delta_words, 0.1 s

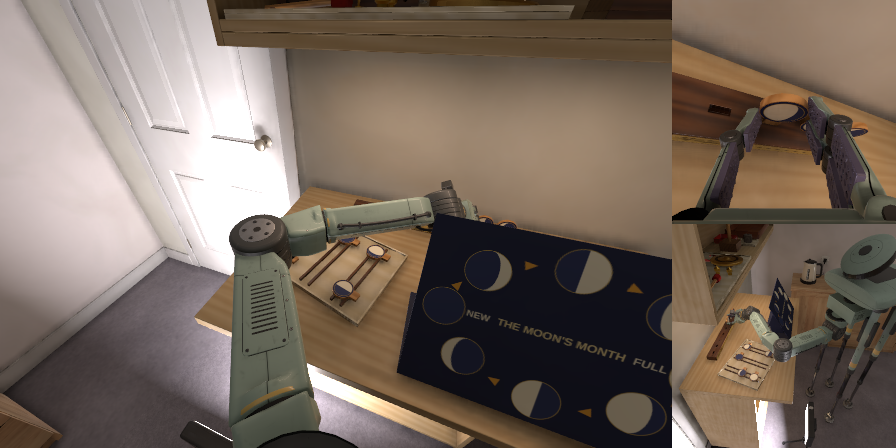R 357 444 577, 57 56 60, 81 -50 -31, 48. Base. Camera 512, 0 63 78, 100 0 0

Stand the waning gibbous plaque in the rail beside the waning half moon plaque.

R down 2 close 9
